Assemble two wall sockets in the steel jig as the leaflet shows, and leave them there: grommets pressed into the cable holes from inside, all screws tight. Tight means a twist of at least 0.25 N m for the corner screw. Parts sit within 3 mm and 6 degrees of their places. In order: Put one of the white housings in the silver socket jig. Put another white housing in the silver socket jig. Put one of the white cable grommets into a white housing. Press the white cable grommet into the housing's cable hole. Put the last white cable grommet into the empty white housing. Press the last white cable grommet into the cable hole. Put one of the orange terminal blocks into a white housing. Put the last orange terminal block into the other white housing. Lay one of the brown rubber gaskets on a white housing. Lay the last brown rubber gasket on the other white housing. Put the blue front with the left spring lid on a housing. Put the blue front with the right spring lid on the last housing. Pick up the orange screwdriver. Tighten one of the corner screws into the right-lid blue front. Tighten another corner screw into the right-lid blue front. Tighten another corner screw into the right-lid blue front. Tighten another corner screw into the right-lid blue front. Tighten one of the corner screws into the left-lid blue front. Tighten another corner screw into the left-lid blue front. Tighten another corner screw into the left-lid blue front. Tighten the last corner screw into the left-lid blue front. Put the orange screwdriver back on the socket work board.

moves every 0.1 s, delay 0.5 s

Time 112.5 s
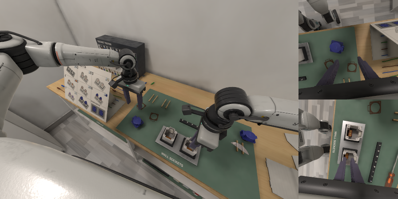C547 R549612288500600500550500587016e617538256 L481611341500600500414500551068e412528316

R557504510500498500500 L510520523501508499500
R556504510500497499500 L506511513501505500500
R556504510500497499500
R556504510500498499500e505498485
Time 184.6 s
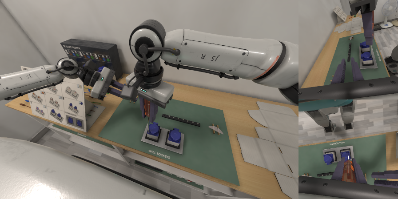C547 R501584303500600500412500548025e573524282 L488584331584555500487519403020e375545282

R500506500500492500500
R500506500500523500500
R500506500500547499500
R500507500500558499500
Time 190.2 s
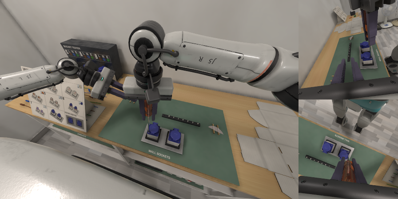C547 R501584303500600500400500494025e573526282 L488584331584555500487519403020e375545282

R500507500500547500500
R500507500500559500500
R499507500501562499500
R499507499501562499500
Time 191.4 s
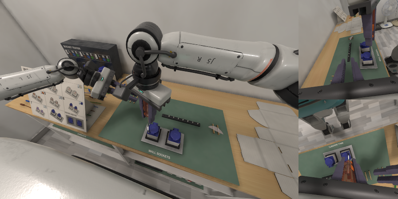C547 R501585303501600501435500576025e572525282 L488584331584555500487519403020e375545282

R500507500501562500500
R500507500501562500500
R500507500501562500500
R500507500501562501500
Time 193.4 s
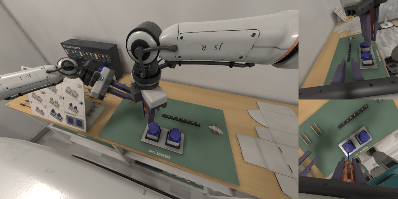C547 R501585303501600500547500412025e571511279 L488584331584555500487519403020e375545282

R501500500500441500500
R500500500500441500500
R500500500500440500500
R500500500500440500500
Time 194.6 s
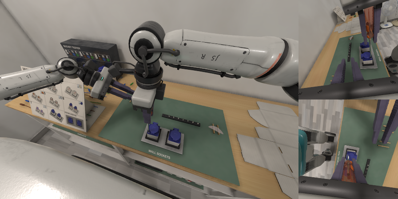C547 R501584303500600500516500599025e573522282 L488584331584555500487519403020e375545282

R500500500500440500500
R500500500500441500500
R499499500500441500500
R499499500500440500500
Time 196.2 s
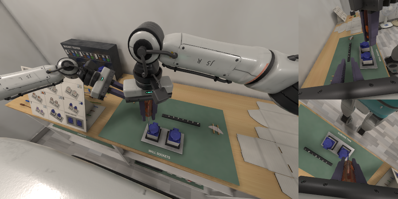C547 R501585303501600500400501497025e572528283 L488584331584555500487519403020e375545282

R500507500501562500500
R500507500501562500500
R500507500501561501500
R500507500501561501500
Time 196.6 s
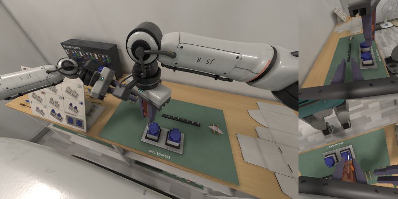C547 R501585303501600501435500576025e572526283 L488584331584555500487519403020e375545282

R500507500501562500500
R500507500501562500500
R500507500501562500500
R500507500501562500500
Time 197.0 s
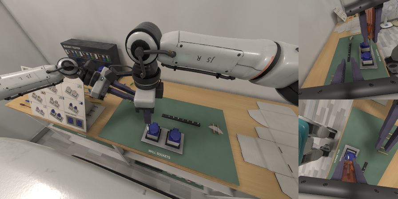C547 R501585303502600501520499598025e572524282 L488584331584555500487519403020e375545282

R500507500501561500500
R500507500501561500500
R500507500501562500500
R500507500501562500500
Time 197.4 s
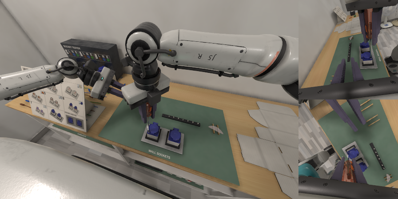C547 R501585303502600500589498545025e572521282 L488584331584555500487519403020e375545282

R500507500501557500500
R501507500501536500500
R501507500500514500500
hold
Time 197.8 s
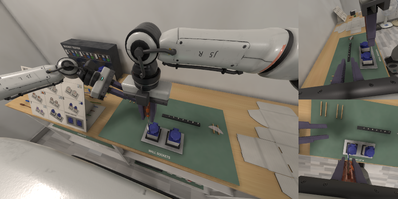C547 R501585303501600501591499458025e572518281 L488584331584555500487519403020e375545282

hold
R501503500500502500500
R502500501499498501500
R502499501499477501500
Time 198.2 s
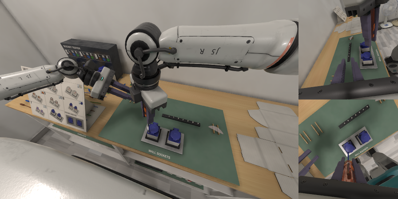C547 R501585303501600501548500412025e571514280 L488584331584555500487519403020e375545282

R501499500500453500500
R500499499500443500500
R500500500500441500500
R500500500500441500500
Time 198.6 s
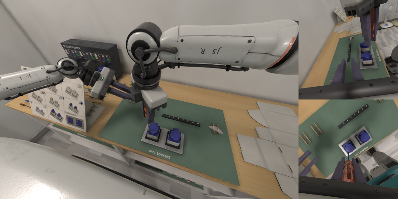C547 R501585303501600501548500412025e572514280 L488584331584555500487519403020e375545282

R500500500500440500500
R500500500500440500500
R500500500500441501500
R500500500500441501500
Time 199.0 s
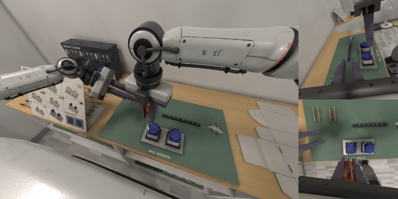C547 R501585303500600500592500462025e573517281 L488584331584555500487519403020e375545282

R500500500500441500500
R500500500500440500500
R500500500500440500500
R500500500500441500500
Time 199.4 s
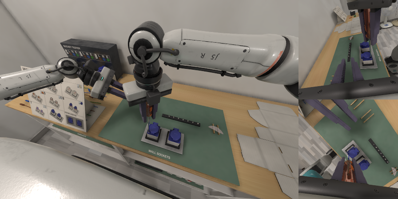C547 R501585303500600500587500549025e573521281 L488584331584555500487519403020e375545282

R500500500500441500500
R500500501500440500500
R500500500500440500500
R499500500500441500500
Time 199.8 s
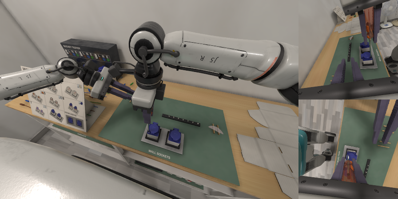C547 R501585303500600500516500599025e573524282 L488584331584555500487519403020e375545282

R500500500500441500500
R500500500499440500500
R500500500500440500500
R499500500500441500500
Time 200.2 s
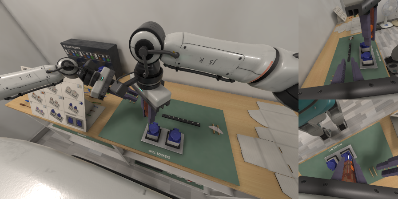C547 R501585303500600500433500574025e573527282 L488584331584555500487519403020e375545282

R500500500500445500500
R500503500500465500500
R500507500500492500500
R500507499500523500500
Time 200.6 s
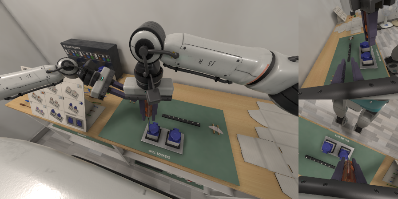C547 R501585303500600500400500493025e573529282 L488584331584555500487519403020e375545282

R500507500500547500500
R500507500500558500500
R499507500500561499500
R499507499500561499500
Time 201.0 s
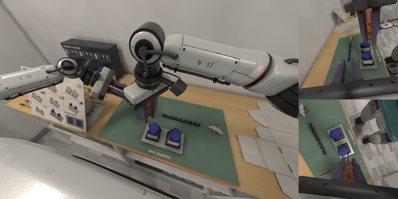C547 R501585303500600500424500435025e573530283 L488584331584555500487519403020e375545282

R500507499500561500500
R500507499501561500500
R500507499500561501500
R500507500500561501500
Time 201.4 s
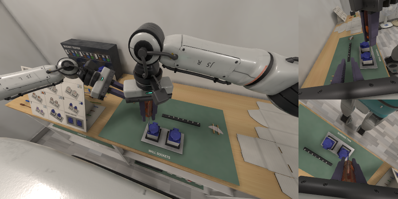C547 R501585303500600501400500498025e572529283 L488584331584555500487519403020e375545282

R500507500500561501500
R500507499501562501500
R500507499501562501500
R499507500501561501500
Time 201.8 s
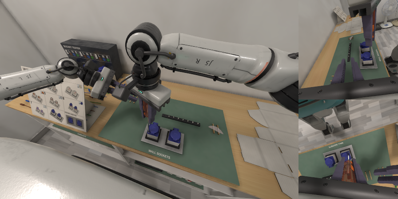C547 R501585303502600501436500577025e572527283 L488584331584555500487519403020e375545282

R499507500501561501500
R500507500501562501500
R500507500501562501500
R499507501501562500500
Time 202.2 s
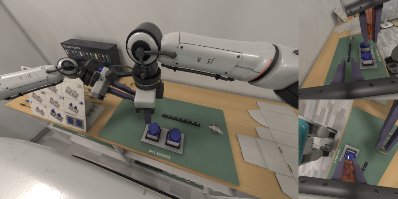C547 R501585303502600501520499598025e572525282 L488584331584555500487519403020e375545282

R499507501501562500500
R500507500501561500500
R500507500501561500500
R500508501501562500500
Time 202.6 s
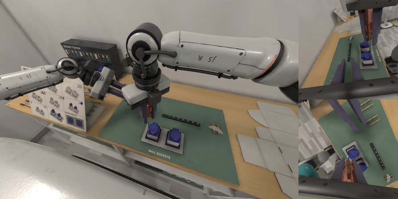C547 R501585303501600501589499545025e572523282 L488584331584555500487519403020e375545282

R500508501500558500500
R501507500500537500500
hold
hold
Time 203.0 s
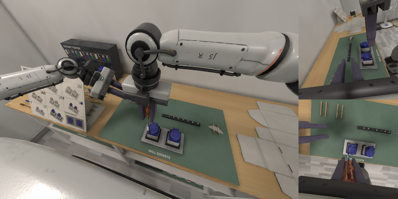C547 R501585303501600501591499459025e572520281 L488584331584555500487519403020e375545282

hold
R501503500
R502500501499498501500
R502499500499477501500
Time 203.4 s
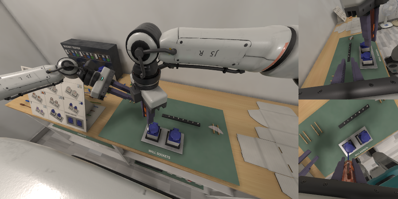C547 R501585303501600501548500412025e572517281 L488584331584555500487519403020e375545282

R501499500500454500500
R500499500501443500500
R500500500500440500500
R500501500500440500500
R500500500500441500500
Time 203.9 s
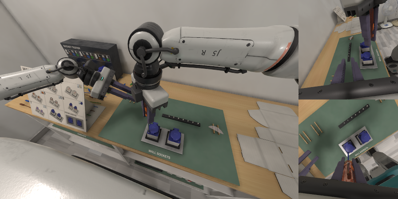C547 R501585303500600500553500415025e573517280 L488584331584555500487519403020e375545282

R500500500500441500500
R500500500500441500500
R500500500500440500500
R500500500500440500500
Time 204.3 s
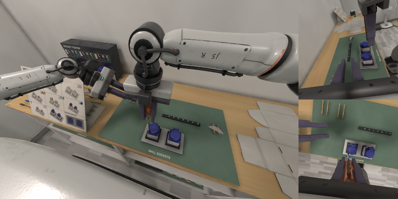C547 R501585303500600500599500484025e573520281 L488584331584555500487519403020e375545282

R500500500500441500500
R500500500500441500500
R500500500500441500500
R500500500499440500500
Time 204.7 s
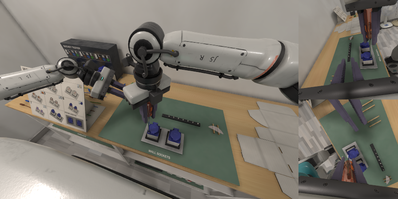C547 R501585303500600500574500567025e573523282 L488584331584555500487519403020e375545282

R500500500499440500500
R500500500500440501500
R500500500500441501500
R500500500500441500500
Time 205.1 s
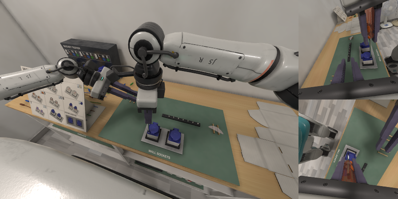C547 R501585303500600500494500600025e573526282 L488584331584555500487519403020e375545282

R499500500500441500500
R499500500500440500500
R500499500500440500500
R500500500500445500500
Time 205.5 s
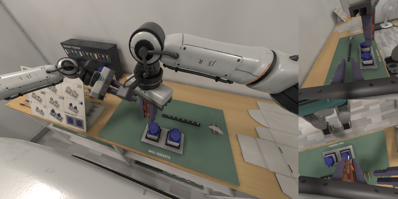C547 R501585303500600500418500557025e573528282 L488584331584555500487519403020e375545282

R500503500500466500500
R500507500500492500500
R500506500500523500500
R499507500500547500500
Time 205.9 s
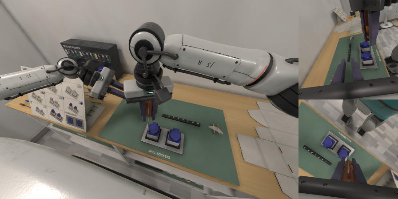C547 R501585303500600500404500471025e573529283 L488584331584555500487519403020e375545282

R499507500500558500500
R499507499500561499500
R499507499501562500500
R499507499501562500500
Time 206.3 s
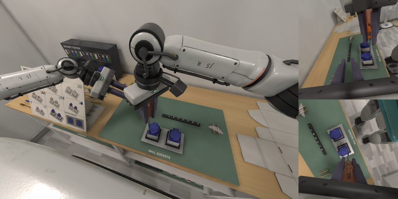C547 R501585303500600500420500440025e573530283 L488584331584555500487519403020e375545282

R500507500500562500500
R500507500500561501500
R500507499501561501500
R500507499501562500500e501502500
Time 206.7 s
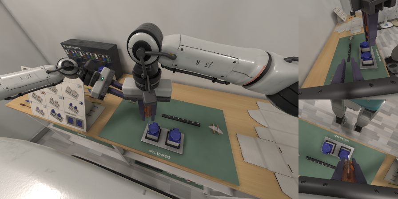C547 R501585303501600501402501519025e572529283 L488584331584555500487519403020e375545282

R500507500500562501500
R500507500500561501500
R500507500500561501500
R499507500501562500500
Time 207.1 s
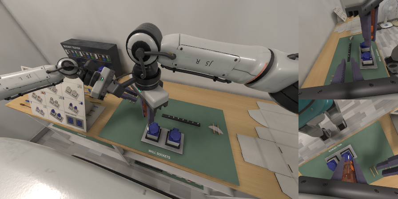C547 R501585303501600501454500589025e572527283 L488584331584555500487519403020e375545282

R499507500501562500500
R500507500501561501500
R500507500501561501500
R500507500501562501500
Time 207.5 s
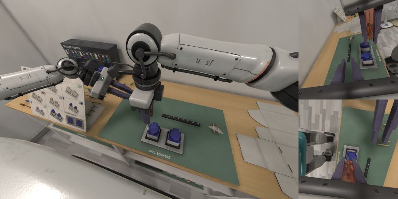C547 R501585303501600501541499591025e572526283 L488584331584555500487519403020e375545282

R500507500501562500500
R500507500501562500500
R500507500501561500500
R500507500500557500500
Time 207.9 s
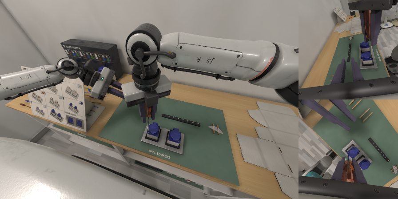C547 R501585303501600501597499525025e572524282 L488584331584555500487519403020e375545282

R500507500500537500500
hold
R500507500500504500500
hold
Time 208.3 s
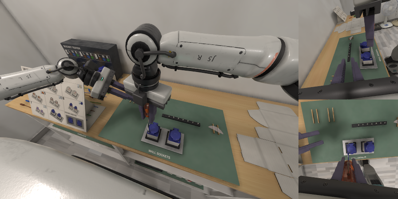C547 R501585303501600501579499439025e572521282 L488584331584555500487519403020e375545282

hold
R501503500500501501500
R502500500499497501500
R501499501499476501500
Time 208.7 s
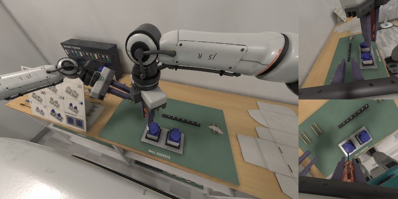C547 R501585303501600501547500412025e572520281 L488584331584555500487519403020e375545282

R501499500499454501500
R500499500500443500500
R500500500501441500500
R500500500500440500500
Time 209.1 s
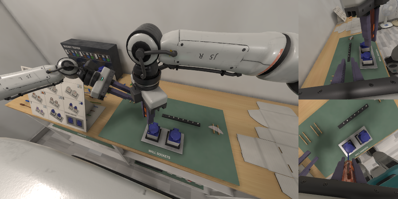C547 R501585303501600501547500412025e572519281 L488584331584555500487519403020e375545282

R501500500500440500500
R500500500500441500500
R500500500500441500500
R500500500500441500500
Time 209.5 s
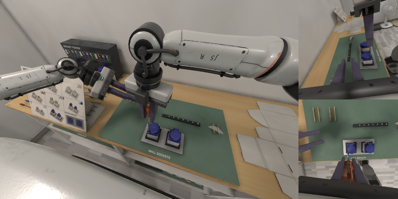C547 R501585303500600500592500462025e573522281 L488584331584555500487519403020e375545282

R500500500500441501500
R500500500500440501500
R500500500500440500500
R500500500500441500500
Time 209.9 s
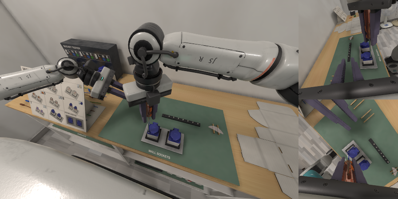C547 R501585303500600500587500549025e573525282 L488584331584555500487519403020e375545282

R500500500500441500500
R500500500499440500500
R499500500500440500500
R499500500500441500500
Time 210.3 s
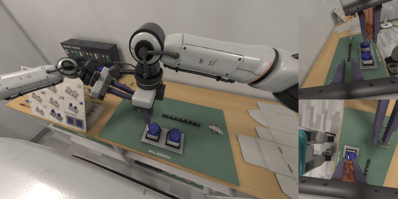C547 R501585303500600500516500599025e573527282 L488584331584555500487519403020e375545282

R500500500500441500500
R500500500500440500500
R500500500500440500500
R500500500500441500500
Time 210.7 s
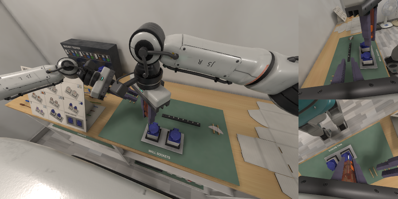C547 R501585303500600500433500574025e573529283 L488584331584555500487519403020e375545282

R500500500500445500500
R500503500500465500500
R500507500500492500500
R500506500500523500500
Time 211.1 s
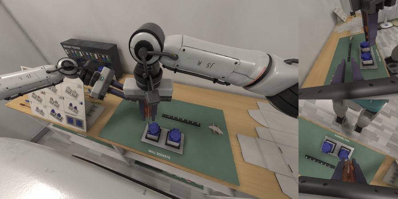C547 R501585303500600500400500493025e573530283 L488584331584555500487519403020e375545282

R500506500500547500500
R499507500500558499500
R499507499500561499500
R499507499501562500500e500503500
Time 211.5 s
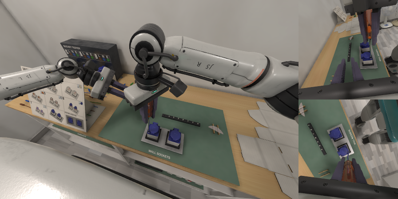C547 R501586303500600500424500435025e573531283 L488584331584555500487519403020e375545282

R499507499501562500500e501504500
R500507500500562500500e501502500
R500507500500561501500e502502500
R500507500501561501500
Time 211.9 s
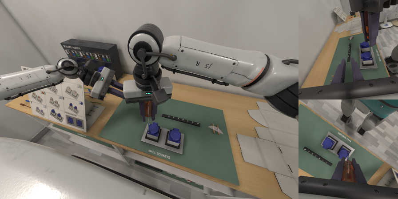C547 R501585303501600501400501497025e572530283 L488584331584555500487519403020e375545282

R500507500501562501500
R500507500500562501500
R500507500500562501500
R499507500501561501500
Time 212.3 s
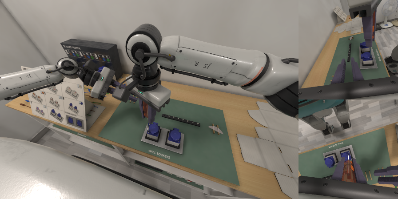C547 R501586303502600501436500577025e571530283 L488584331584555500487519403020e375545282

R499507499501561500500
R499507500501562500500
R500507500501562501500
R500507500501561501500
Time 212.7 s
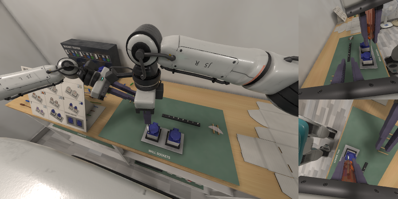C547 R501586303501600501520499598025e572529283 L488584331584555500487519403020e375545282

R500507500501561501500
R500507500501562501500
R500507500501562500500
R500507501500562500500e501502500
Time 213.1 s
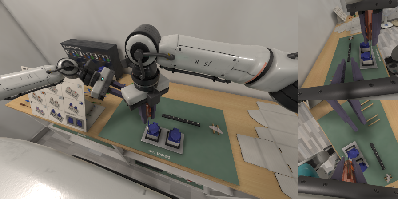C547 R501586303502600501589498545025e571527283 L488584331584555500487519403020e375545282

R500507501500557500500
R500507500500536500500
R500507499500515500500
hold
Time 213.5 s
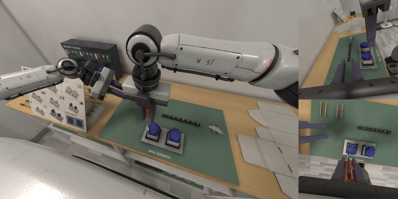C547 R501586303501600501591499458025e572525282 L488584331584555500487519403020e375545282

R500507500
R500506500500501500500
R501503500500501501500
R502500501499498501500
